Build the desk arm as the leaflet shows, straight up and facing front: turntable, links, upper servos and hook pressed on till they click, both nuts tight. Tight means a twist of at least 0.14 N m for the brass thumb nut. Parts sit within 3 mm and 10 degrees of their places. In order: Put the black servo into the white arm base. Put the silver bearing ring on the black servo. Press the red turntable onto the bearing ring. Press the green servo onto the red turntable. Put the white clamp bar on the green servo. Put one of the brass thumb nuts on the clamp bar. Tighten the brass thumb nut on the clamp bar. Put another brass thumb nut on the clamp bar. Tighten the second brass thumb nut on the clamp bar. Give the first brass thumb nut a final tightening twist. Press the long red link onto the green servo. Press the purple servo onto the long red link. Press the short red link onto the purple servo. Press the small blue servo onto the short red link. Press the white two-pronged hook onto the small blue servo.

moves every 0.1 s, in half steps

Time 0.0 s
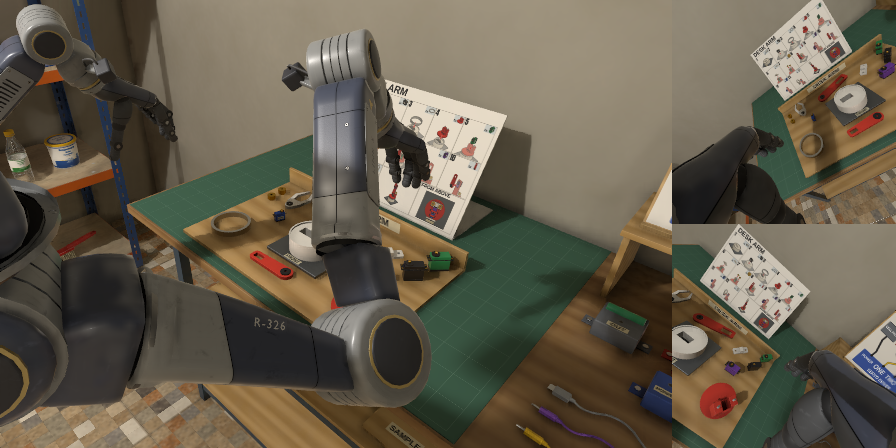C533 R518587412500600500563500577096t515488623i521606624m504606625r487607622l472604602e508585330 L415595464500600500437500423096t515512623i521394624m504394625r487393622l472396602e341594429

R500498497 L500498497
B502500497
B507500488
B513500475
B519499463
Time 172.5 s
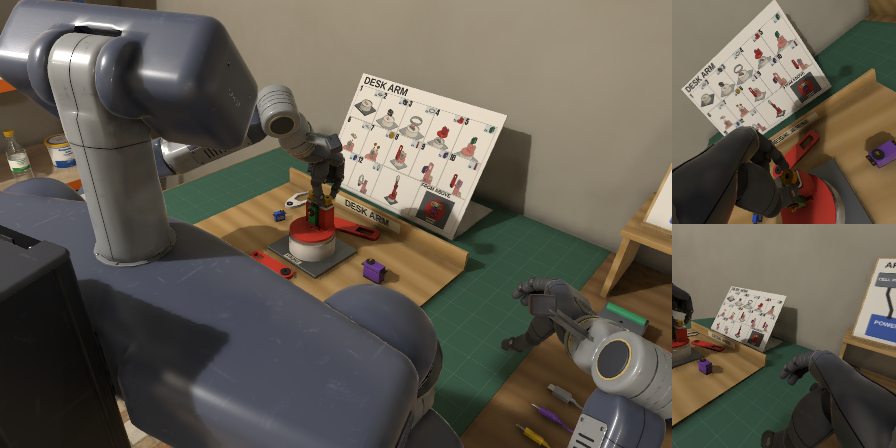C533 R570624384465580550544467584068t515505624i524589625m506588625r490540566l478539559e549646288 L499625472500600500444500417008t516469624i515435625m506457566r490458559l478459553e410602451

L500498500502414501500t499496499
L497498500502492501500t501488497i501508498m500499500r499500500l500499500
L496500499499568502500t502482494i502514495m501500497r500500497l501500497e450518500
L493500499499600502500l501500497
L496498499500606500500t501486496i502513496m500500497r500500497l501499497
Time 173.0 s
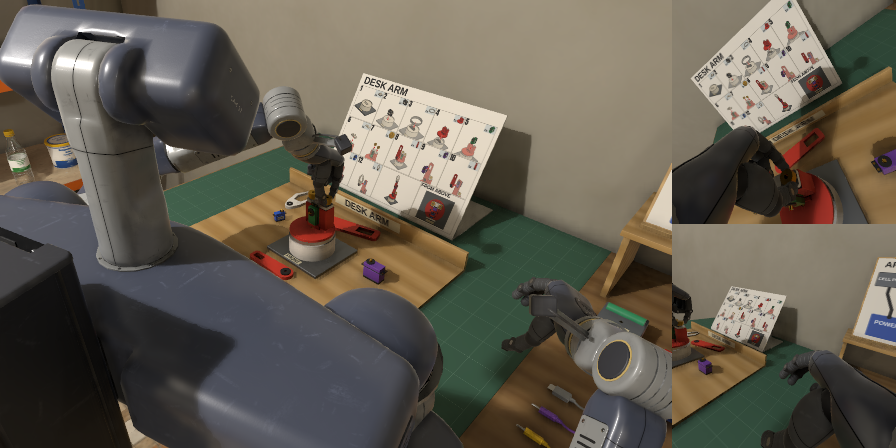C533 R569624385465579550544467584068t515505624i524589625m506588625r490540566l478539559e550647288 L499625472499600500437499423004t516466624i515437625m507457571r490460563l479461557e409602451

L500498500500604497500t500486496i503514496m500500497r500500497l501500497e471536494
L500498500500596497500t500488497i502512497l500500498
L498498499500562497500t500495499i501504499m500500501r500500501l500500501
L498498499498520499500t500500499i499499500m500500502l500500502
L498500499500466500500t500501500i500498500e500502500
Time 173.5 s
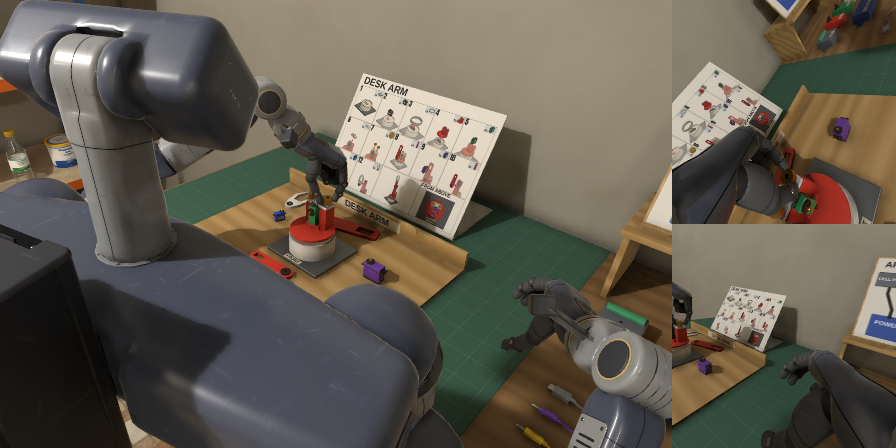C533 R570624385465580550544467584068t515505624i524589625m506588625r490540566l478539559e549646288 L499625473500600500402500478006t517467624i516436625m507457569r490460562l479461556e406608450

L498500499500422500500t500498499i500501499r500500501e507500501
L498498499500402500500t500499500i500501500
L500498497500396500500t499500500i500499500m499499504r500500504l500500503
L498498499502394501500t499494498i500505499m499500503r500500502
L500498500502398501500t500487496i501512497m500500499r500499499l500500499
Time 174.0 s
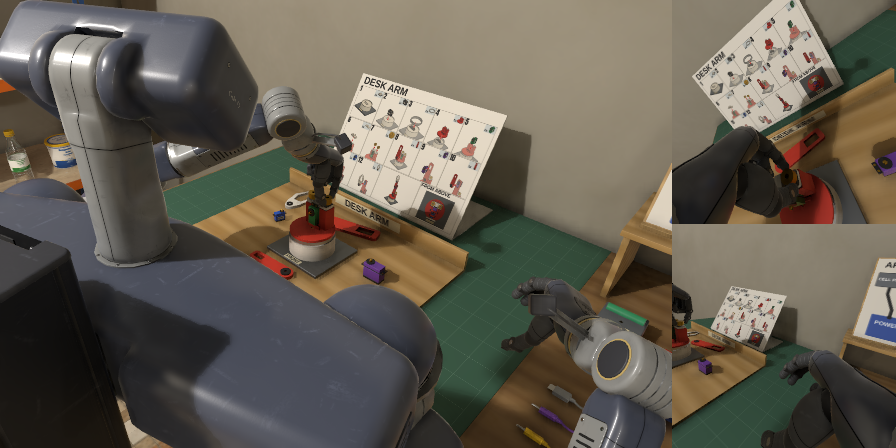C533 R570624385465580550544467584068t515505624i524589625m506588625r490540566l478539559e549646288 L499625472500600499455499411007t516468624i516435625m506457573r490460565l479461559e414603451

L500498500503458500500t501483494i502516495r500500497
L498498499502544501500i502514496m500500497r500500497e466508500
L493498499499592502500t503484495m500500497r500500497l501499498
L493498499498602499500i502514495m500500497r500500497l501499498
L498498499500604497500t501485495m500500497l501499498e465530494
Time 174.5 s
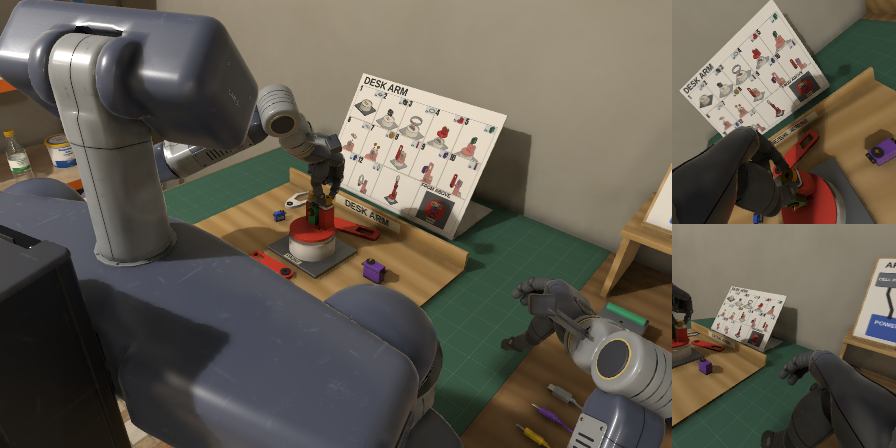C533 R569624385465580550544467584068t515505624i524589625m506588625r490540566l478539559e549646288 L499625472499600499428499431004t517465624i515436625m506457568r490459560l479460555e409607450

L501498498501604498500t499487496i502514496r500500498
L500498500501578498500t500493498i501506498r500500499
L498498499500536497500t500500499i500499500m500500501r500500501l500500501
L497498497500482500500t500501500i500498500m500500502
L498498499500432500500t500501500i500498500
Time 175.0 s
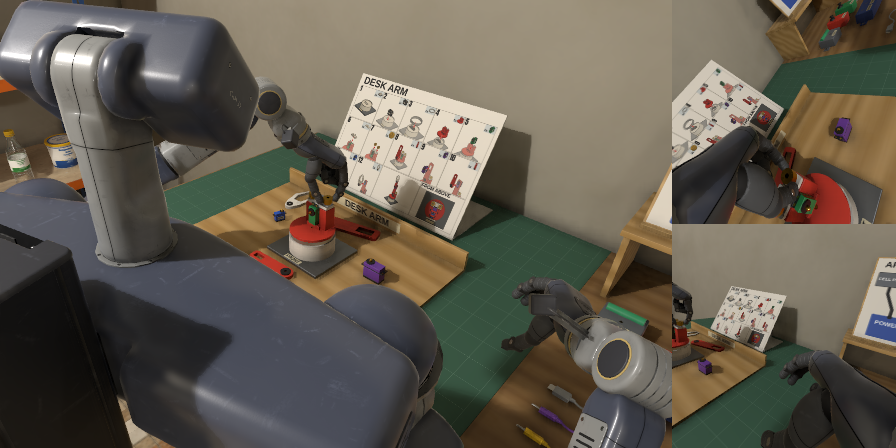C533 R570624385465580549544467584068t515505624i524589625m506588625r490540566l478539559e549646288 L499625473500600500404500472007t517467624i515435625m506457567r491459560l479460554e407610450

L498498499500406500500i500500501e502470504
L500498497500398500500t501499500i500501500
L500500497502396501500t499501500i500504500m500500506r499500506l500501505
L500500500502394501500t499496499i500505499r499500505l500501504e573460504
L500498500502434501500t500489497i502510497m500499502r500500501l500500501
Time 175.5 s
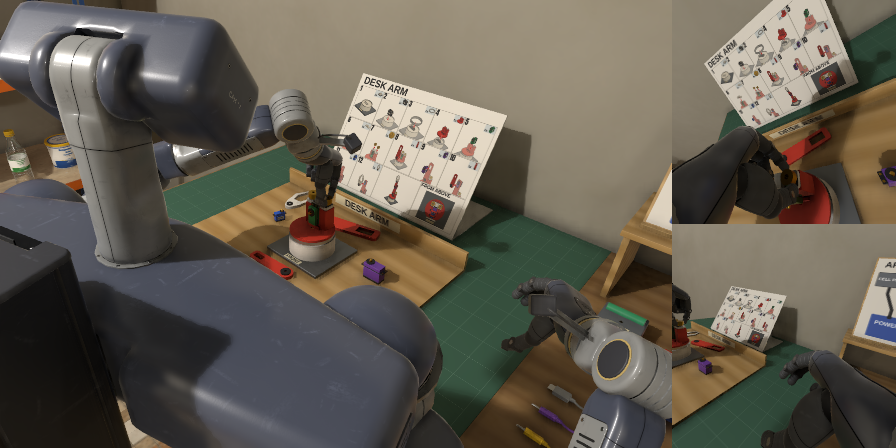C533 R570624385465580550544467584068t515505624i524589625m506588625r490540566l478539559e550646288 L499626472500600499467499406007t515469624i515436625m507457573r490460565l479461558e416601451

L497496500502518501500t502483495i503515495m500500497r500500497l501500497
L496498499500580500500i502514495
L493498499500602500500t502484495m500500497r500500497l501500498e439532495
L496498499501604498500i502514495m500500497r500500497l500500498
L500498500500602497500t500485495m500500497l500500498
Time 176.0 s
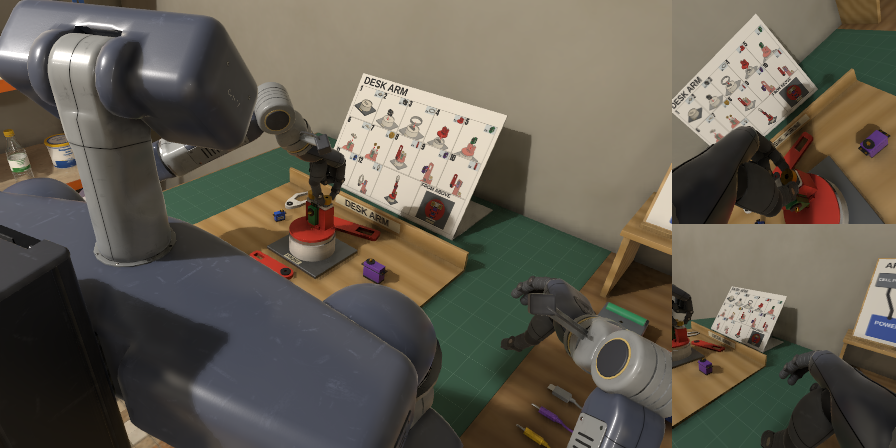C533 R569624385465580550544467584068t515505624i524589625m506588625r490540566l478539559e549646288 L499625472499600500419499442004t517466624i515437625m507457569r490460561l479460555e407607450

L500496500498588499500t500490497i502509497m500500499
L500496500501550498500t500498499i500502499m500500501r500500501l500500501
L500498497501504498500t500501500i499499500m500500502
L497498497500452500500t500502500i500498500e489486501
L497498497500414500500t500500499i500499500
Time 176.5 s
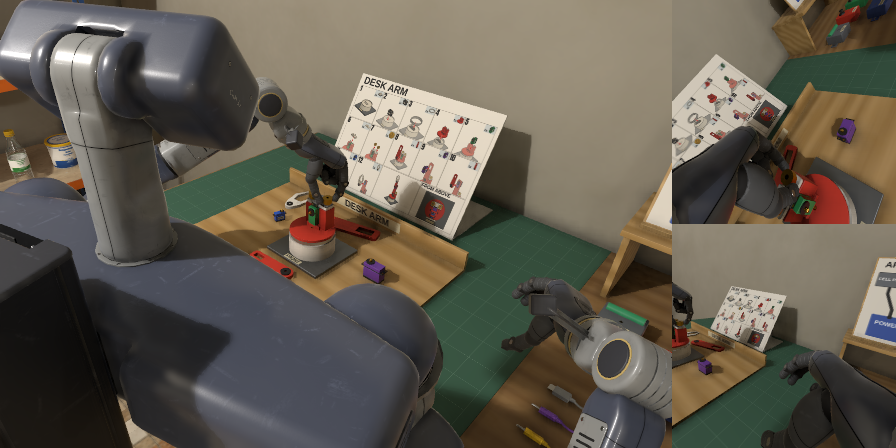C533 R570624385465580550544467584068t515505624i524589625m506588625r490540566l478539559e549646288 L499625473500600500407500463008t517469624i515435625m507457569r490460561l478460555e407608450

L498498499500398500500t500499500
L500500497500396500500t499498500m499500505r500500505l500501504
L498500499502396501500t499492498i501506498m499500503r500500504l501500503e561460505
L500498500502410501500t500486496i502512497m500499499r500499500l501499500
L500498500502484501500t502485495i502514496m500500497r500500497l501499497
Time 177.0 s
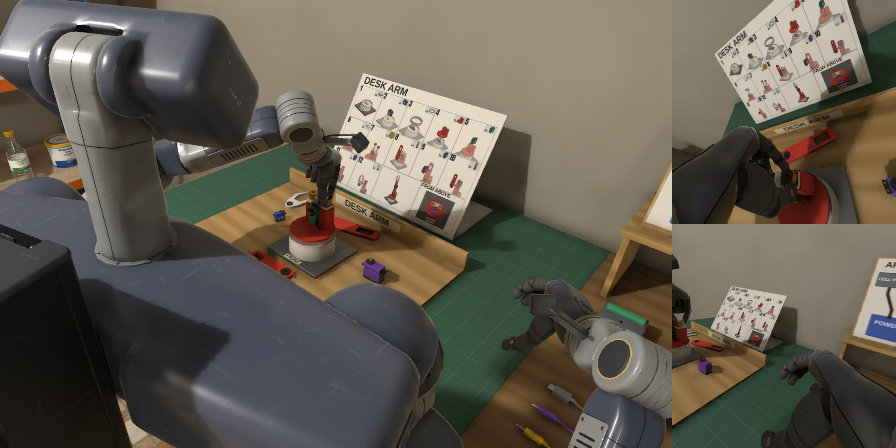C533 R570624385465580550544467584068t515505624i524589625m506588625r490540566l478539559e549646288 L499625472500600500474500403005t514467624i516436624m506457571r490460564l479461558e418600451

L497498500500562500500m500500497r500500497e453516500
L493498499500596500500t502486495m500500497r500500497l500500498
L494498498500604500500m500500497r500500497l500500498
L498498499498604499500m500500497l500500498e471532494
L500498500498598499500t500488497i501512497r500500498
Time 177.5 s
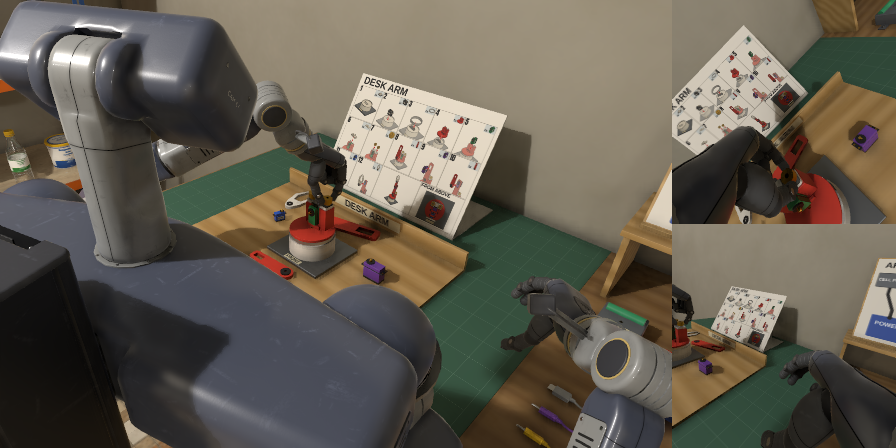C533 R569624385465580549544467584068t515505624i524589625m506588625r490540566l478539559e549646288 L499625472499600499412499452004t517466623i516436624m506457566r490460559l479460553e406607450

L500498500501566498500t500495499i501505499m500499500r500499500
L500498497t500501500i500499500m500500502r500500501l500500501
L497498497500472500500
L497498497500424500500t500498499i500501499
L498498499500402500500t500498500i500501500e502466504
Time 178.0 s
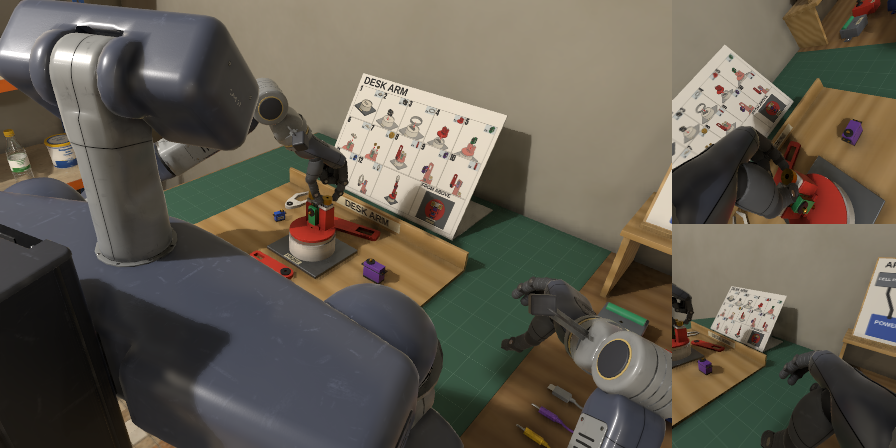C533 R570624385465580550544467584068t515505624i524589625m506588625r490540566l478539559e549646288 L499625472499600500412499453007t516468624i516435625m506457567r491460560l479460554e406607450

L500500497500398500500t499501501i499497501m500500503r500500503l500500502
L500500500502396501500t500495499i500503500m500500506r499500506l500501505
L500498500502396501500t500488496i501511497m500500503r499499502l500500502e573464504
L498498499503450500500t501483494i502517495m500499498r500499498l500499498
L498498499502536501500t502484495m500500497l501499497
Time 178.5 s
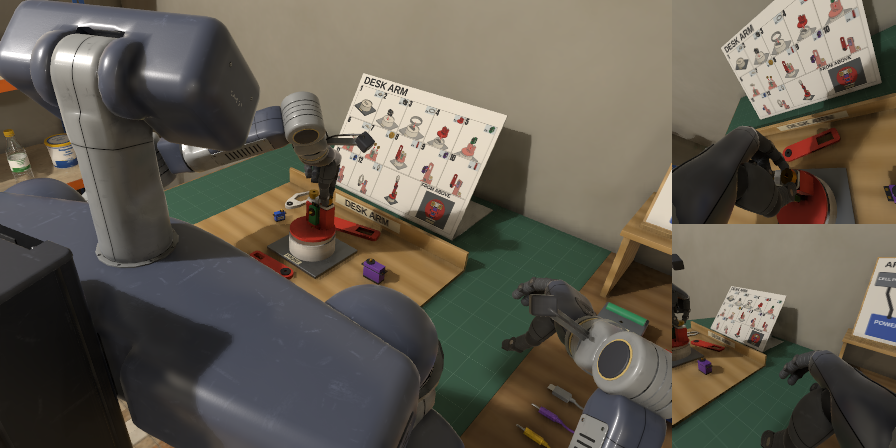C533 R570624385465579550544467584068t515505624i524589625m506588625r490540566l478539559e549646288 L500626472500600500474500403004t514466623i515436625m506457570r490459562l478460556e417599451

L496498499499588502500t503485495m500500497r500500497l501499498e439526498
L494498500498602499500m500500497r500500497l501499498
L497498500500604497500m500500497
L500498500500602497500t500485495m500500497r500499497l500500498
L500496497501582498500e506514500
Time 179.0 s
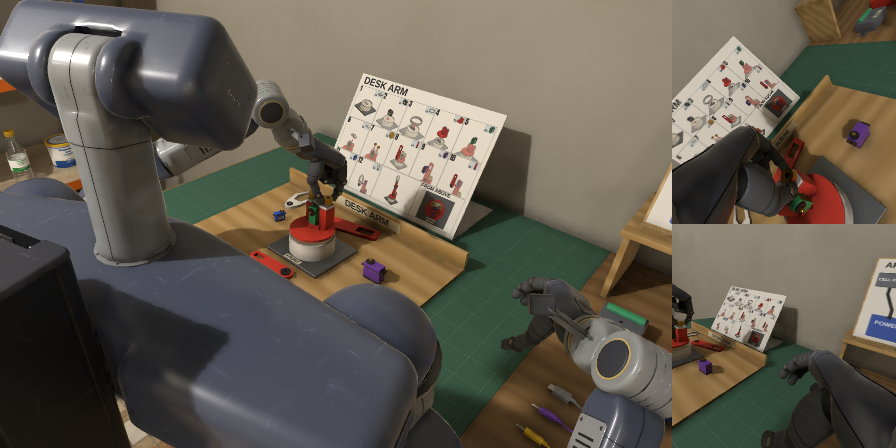C533 R569624385465580550544467584068t515505624i524589625m506588625r490540566l478539559e549646288 L499626473500600500408499462004t516465624i515436625m507456566r490459558l479459553e406608450

L500496497501542498500t500486495m500499498l500499498
hold
Li502513496m500499498r499499499
Lt499487496
Lt499493498i501507498m500500499r500499500
L501498498502500501500t500499500i500501500m500500501r501501500
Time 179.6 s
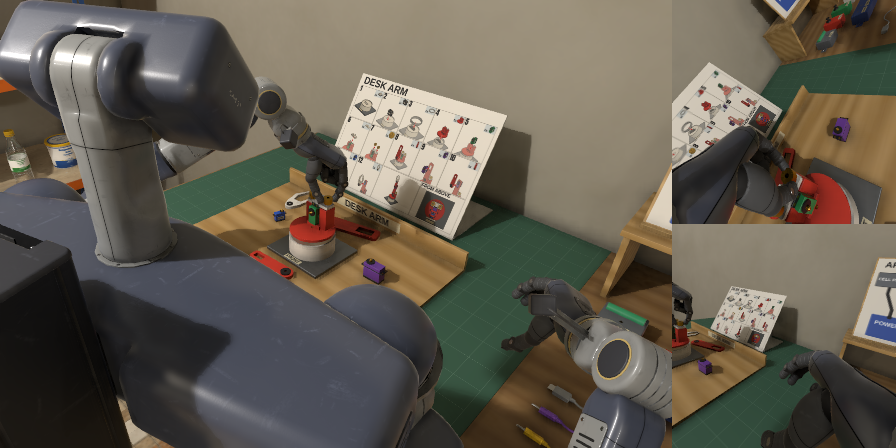C533 R570624385465580550544467584068t515505624i524589625m506588625r490540566l478539559e549646288 L499625472500600500402500479005t516466624i515436625m507455562r490458556l478458551e407608450

L501500498502480501500t500501500i500499500
L500500497502440501500t500502500i500498500e506506500
L497500497502410501500t500499500i500500499
L500500497501398498500i500500499
L500498500501396498500t499500500i500502501m500501511r499501510l500503509
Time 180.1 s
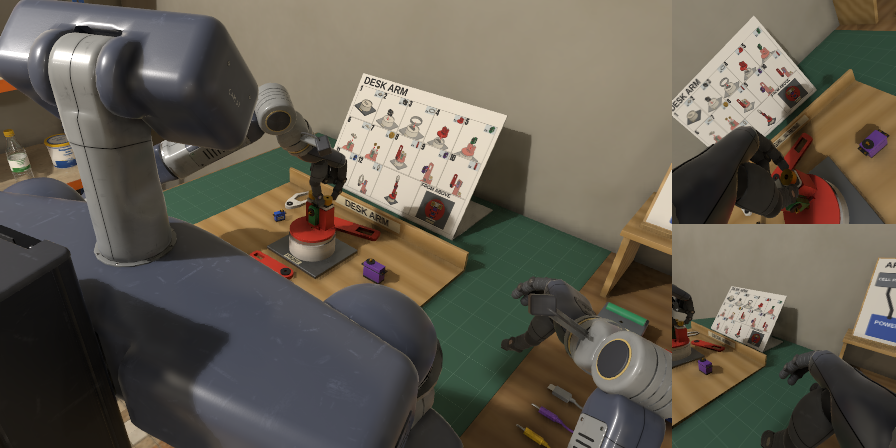C533 R570624384465580550544467584068t515505624i524589625m506588625r490540566l478539559e549646288 L499626472499600501431500428009t515469625i515435624m507455564r491459556l478458551e410606450

L500498500501396498500i500501501
L498498499503420500500i500502501
L498498499502500501500t501494499i500502499m499500502r500500502e500494500
L496500499500572503500t501488497i501508498m500500498r500500498l501500498e448514500
L492500501499600502500t502485496i502511497m500500497r500500497
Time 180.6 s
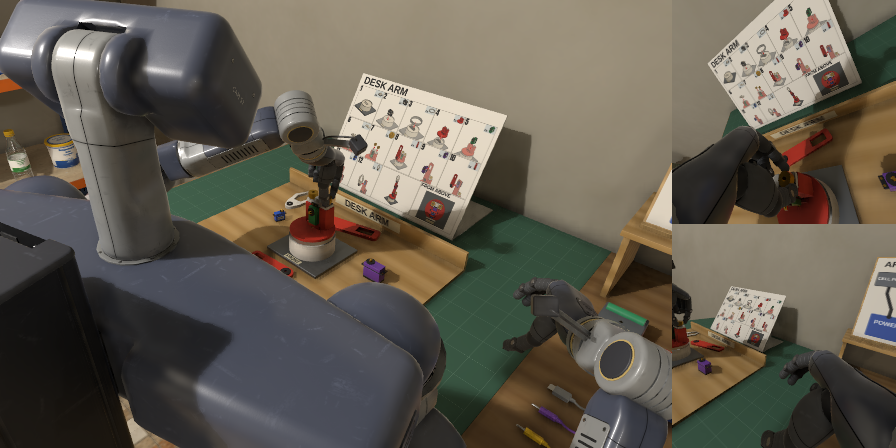C533 R570624384465579550544467584068t515505624i524589625m506588625r490540566l478539559e549646288 L500625472499600501452500412006t515467624i515437625m506457574r490460566l478461559e414604451

L494500500499606502500t500488496m500500497r500500497l501499497
L497498503500606500500t499489497i501510497m500500497r500500497l501499497e475524495
L499498502498596499500t499493498i501506498r500500498l501500499
L497500500500558497500t500498500i500502500m500500501r500500501l500501501
L497500500500510497500t500501500i500499500
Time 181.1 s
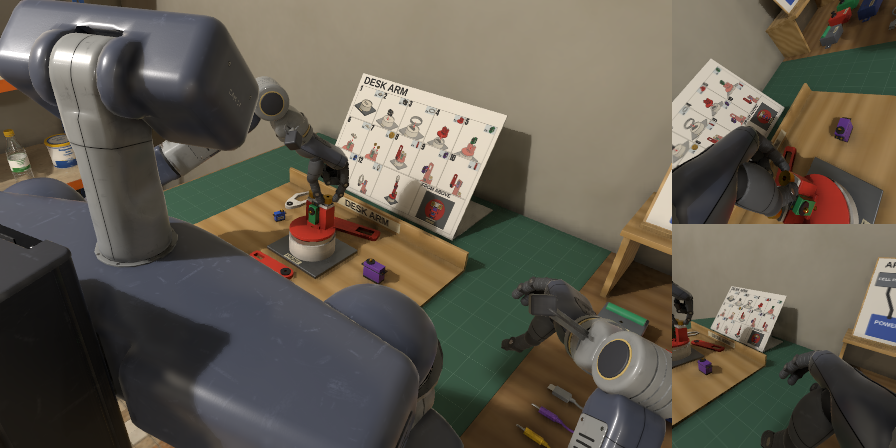C533 R570624385465580550544467584068t515505624i524589625m506588625r490540566l478539559e549646288 L500625472499600501402499478006t516467624i515437625m507456570r490460562l479461556e408610450

L497500500500456500500t500502500i500497500
L498500499500416500500t500499500i500501500e497478503
L498498499501400498500t500499500i500499500
L498498499501396498500t499499499i500502500m500500503r500500503l500500502
L500500497501396498500t499494498i500504499m500500502r500500502e561462505
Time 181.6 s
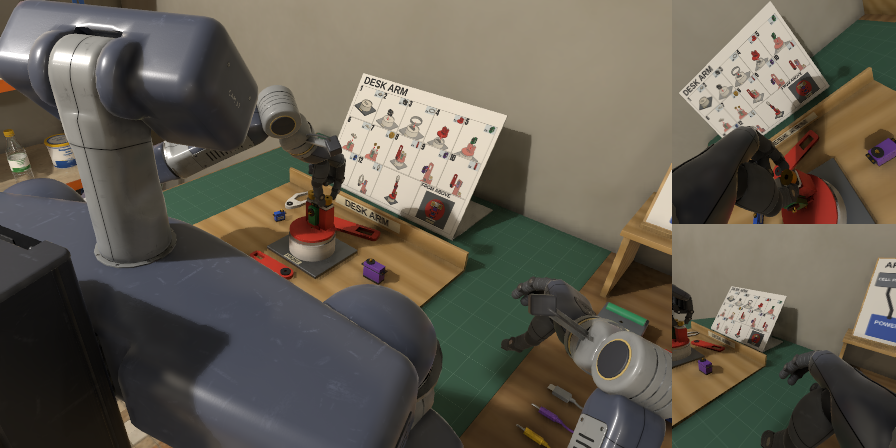C533 R570624384465580550544467584068t515505624i524589625m506588625r490540566l478539559e549646288 L499626472499600500442500419008t516469625i515435625m507456572r490460564l479461558e411605451

L500498497503406500500t500489497i501509498m500500499r500499499l500499500
L498496499502476501500t502484496i502514496m500500497r500500497l501500497
L498498499499556502500m500500497r500500497l501499497
L494498500499596502500t502488496i501512496m500500497r500500497e439526498
L496498499500604500500t500492498i501508498m500500497r500500497l501499498
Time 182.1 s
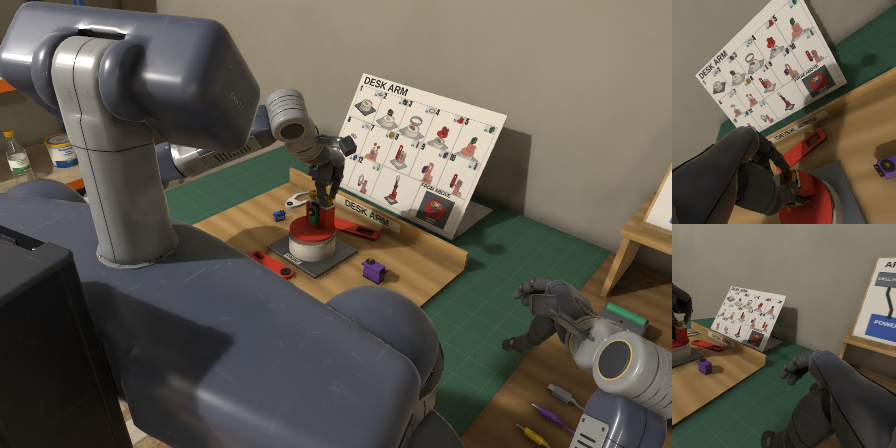C533 R570624385465579550544467584068t515505624i524589625m506588625r490540566l478539559e550646288 L499626472498600501440500420005t516466624i515437625m507456570r490460562l479460556e411604451

L498498499498604499500t499495499i501505499m500500497l500500498
L500498500497602500500t499496499i501504499r500500498l500500498e493520496
L500498500498570499500t500498499i500502499m499500500r500499500l500500501
Lt500500499i500499500m500500502r500500501
L497500497501472498500t500501500i500498500
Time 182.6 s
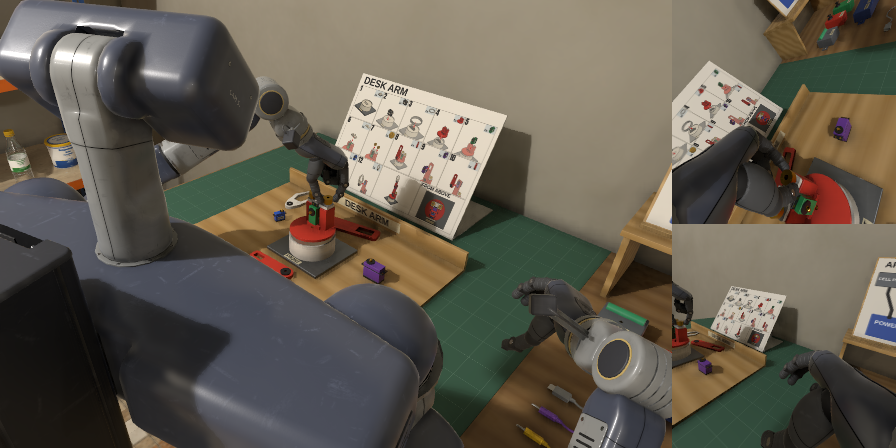C533 R570624385465580550544467584068t515505624i524589625m506588625r490540566l478539559e549646288 L500625473499600501402499478007t517468624i515436625m506456568r490459560l479460555e408609450

L497500497502424501500t500499500i500499500
L498498499500402500500t500501500i500499500
L501498498501398498500t499500500m500500503r500500503l500501502e529464506
L501500498503396500500t499495499i500504499m499500505r500500505l500501504
L498498499503394500500t500489497i501510498m499500502r500500502l500500502
